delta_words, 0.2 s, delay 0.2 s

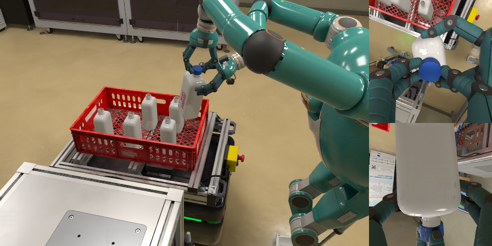R 41 564 969, -90 38 -23, 31 15 -94, 75, tips 0 -48 145, 12 44 146, -12 44 147. L 45 506 961, -15 98 11, 99 14 8, 25, tips 0 22 145, 12 -20 146, -12 -20 146. Camera 1589, 0 61 79, 100 0 0

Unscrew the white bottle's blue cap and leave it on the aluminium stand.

R right 0 tipaway 0 close 15t500536493i500468494m500468494 L up 1 near 1 tipaway 7 ccw 49 tipright 5 close 15t500477490i500517494m500519493
